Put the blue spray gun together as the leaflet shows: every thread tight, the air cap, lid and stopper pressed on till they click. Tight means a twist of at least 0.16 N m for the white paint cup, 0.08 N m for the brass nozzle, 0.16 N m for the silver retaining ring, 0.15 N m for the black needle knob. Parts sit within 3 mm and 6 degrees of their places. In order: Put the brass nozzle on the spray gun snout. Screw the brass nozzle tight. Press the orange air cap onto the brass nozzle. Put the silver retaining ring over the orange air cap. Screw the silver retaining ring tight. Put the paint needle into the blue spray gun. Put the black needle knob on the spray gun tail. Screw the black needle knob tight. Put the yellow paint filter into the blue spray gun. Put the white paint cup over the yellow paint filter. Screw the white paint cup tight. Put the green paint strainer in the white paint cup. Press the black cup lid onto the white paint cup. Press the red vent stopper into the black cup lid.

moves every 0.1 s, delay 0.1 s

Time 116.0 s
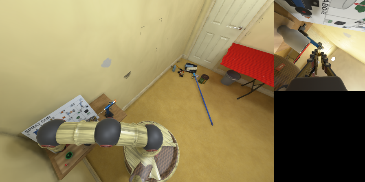C553 R410703326567500574450426545009e415611275

R507498506
R506498505
R504498503
hold
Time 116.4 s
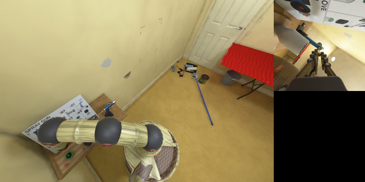C553 R412703328567500574450426545009e415610276

hold
R506498504
R510498509
R514499514
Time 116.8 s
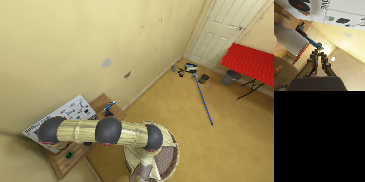C553 R413703329567500574450426545009e415609277

R517499517
R518499519
R517498518
R516498516
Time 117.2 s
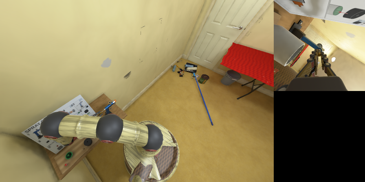C553 R420703337567500574450426545009e416607282

R514498514
R509498509
R505498505
hold
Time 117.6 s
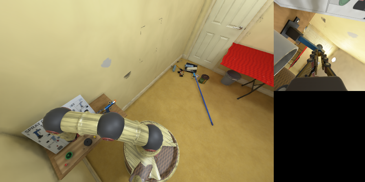C553 R424703341567500574450426545009e418606286

hold
R503499501500500500514
R502499500
hold
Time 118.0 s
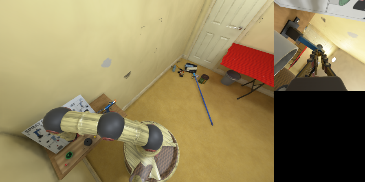C553 R424703342567500574450426545009e418605287

hold
hold
hold
hold
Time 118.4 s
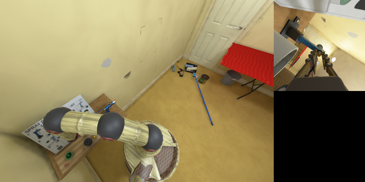C553 R424703341567500574450426545021e418606286

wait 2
R501498500
hold
R501498500500500500517
R498498497
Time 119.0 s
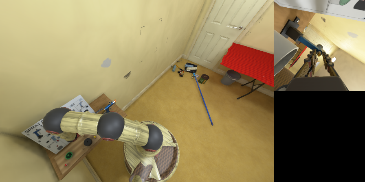C553 R424703341567500574450426545023e418606286

R495499492499500500500
R490499486493499501500
R486499482485499502500
R484498479474497502500
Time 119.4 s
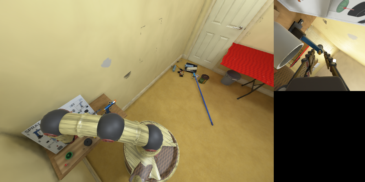C553 R420703337566506575450429550039e418605283

R486499479466495503500
R486499478462493505500
R485500477461491507500
R483502475461488510500
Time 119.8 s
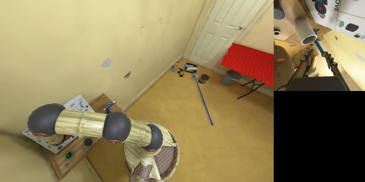C553 R413704327559545567447459574041e426585279

R483503475462487512500
R484505474464487515500
R484508475465489519500
R486512477468494522500
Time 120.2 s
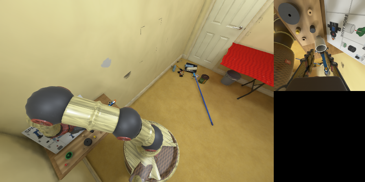C553 R405707316535585540436490577041e441564282

R488516481472500523500
R492520487478505520500
R495521494485507515500
R499520498492506509500
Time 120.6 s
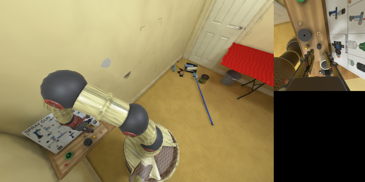C553 R399715308506600506439499579041e451557290

R502516500
R502509500498501501500
R501503500
hold
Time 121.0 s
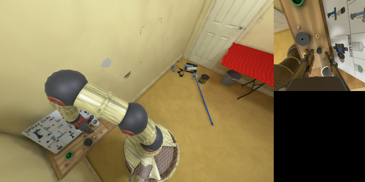C553 R399721308500600500442500581041e450560294

hold
R502499500
hold
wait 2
R501505499
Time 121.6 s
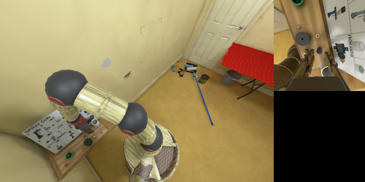C553 R399722308500600500442500581041e449560295

R500511499
R500517499
R500519500
R502514500
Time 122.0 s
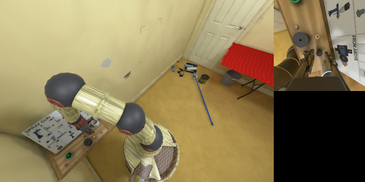C553 R399728307501600500442501581041e446564295

R501505500
R502500500
R502499500
hold
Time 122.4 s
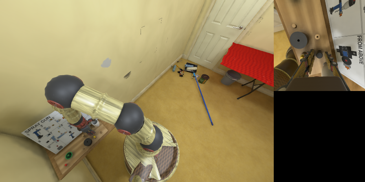C553 R399731307500600500442500581041e444567296

hold
R501499500500501501476
hold
R502498500500500500500
hold
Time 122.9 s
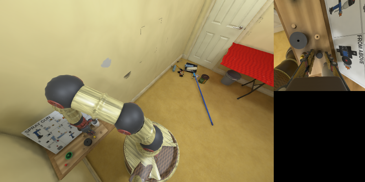C553 R399731307500600500443500582041e444567296

hold
hold
hold
hold
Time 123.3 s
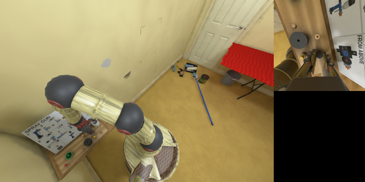C553 R399731307500600500442500582024e444567296

hold
hold
R501495500500500500490
R501490500
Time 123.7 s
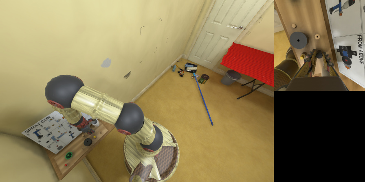C553 R399731307500600500442500582023e444567296

R501487500
R501486500
R501488500
hold
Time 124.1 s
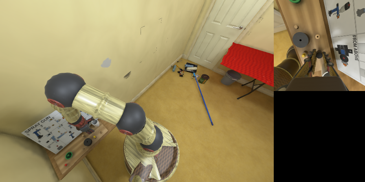C553 R399726307500600500442500582023e446564295

hold
hold
hold
hold
hold
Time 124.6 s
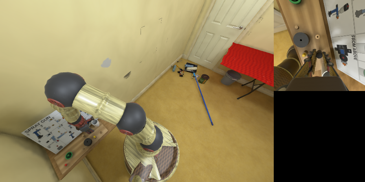C553 R399726307500600500442500582023e447563295

R501491500
R501482500501499500500
R502472501502495498500
R503467501504490495500
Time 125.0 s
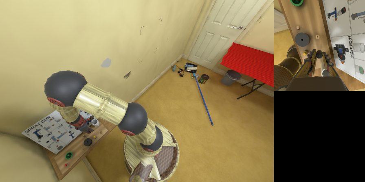C553 R399721307500600501441499581023e449561294

R503470502508481490500
R504477504512473484500
R505482509515471477500
R507484514517473473500
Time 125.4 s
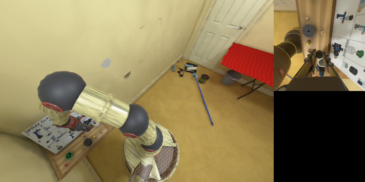C553 R400709309516597516419503558023e451556288

R511488519519477469500
R514490522521481466500
R516493524523485464500
R516495525523489464500
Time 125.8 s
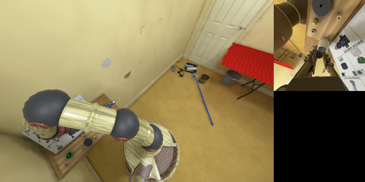C553 R405704317547573550412533535023e438567281

R517497525523492463500
R518498524523494464500
R517499521520496469500
R516499518516497476500
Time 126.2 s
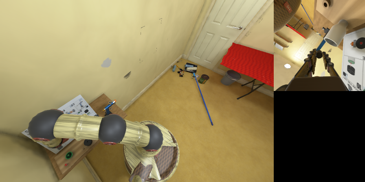C553 R412703328566522572434563542023e421593278

R514499514510498485500
R511499510505499493500
R508499507
R506499504
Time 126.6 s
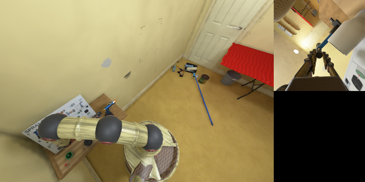C553 R416703333567500574446568549023e415608280

R504499503
R503499502
hold
R502498501
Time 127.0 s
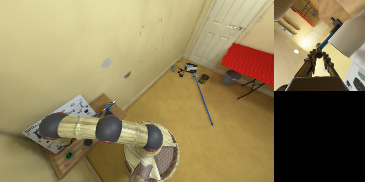C553 R417703334567500574446568549023e415608281

hold
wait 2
R503499501
R505499503
R507499506
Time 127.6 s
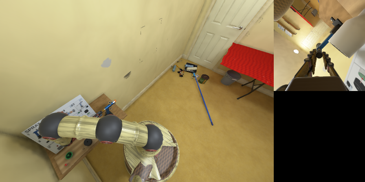C553 R418703335567500574446568549023e416607281

R508499508499501500500
R508498508
R508498508
R508498507
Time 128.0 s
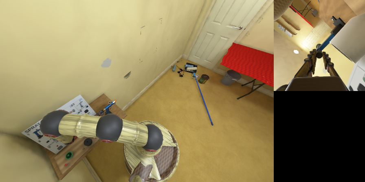C553 R420704338568500574446569549023e416607283

R508498507
R506498505
R504499503
hold
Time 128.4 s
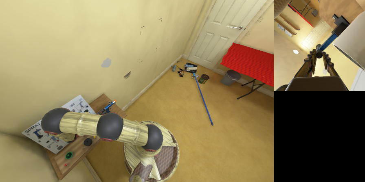C553 R423703340567500574446569549023e417606285

hold
R503498502517500518500
R503498502533500536500
R503498502538500542500
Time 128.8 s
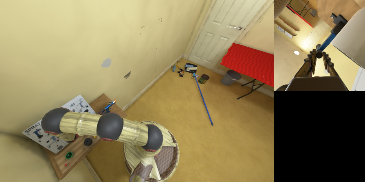C553 R423703341567500574440558555023e417606286

R503498502539500543500
R503498501539500543500
R503498501539500543500
R503498501539501543500
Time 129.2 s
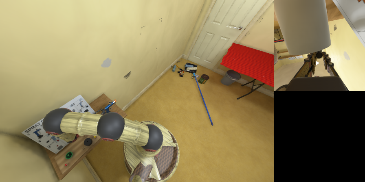C553 R423703341567500574428476565023e418606285

R503498500539501543500
R503499500539500543500
R503499500539501543500
R503499500539501543500
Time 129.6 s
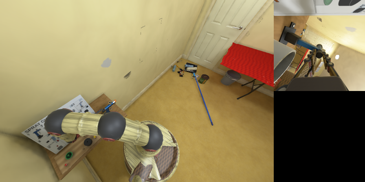C553 R423703340567499575467410529023e420607285

R503499500539500543500
R502499500539500543500
R502499500539501543500
R502500499539500543500
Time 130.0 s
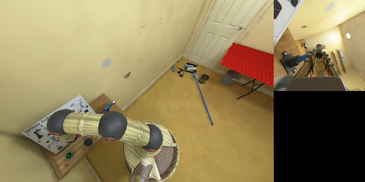C553 R423703340567499574529409472023e421608285

R501500499539500543500
R500500498538500543500
R500500498536500540500
R500500498522500525500
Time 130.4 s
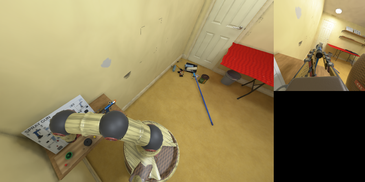C553 R423704340567499574571472435023e422610284

R500500498507500509500
hold
R500500498500500501500
hold
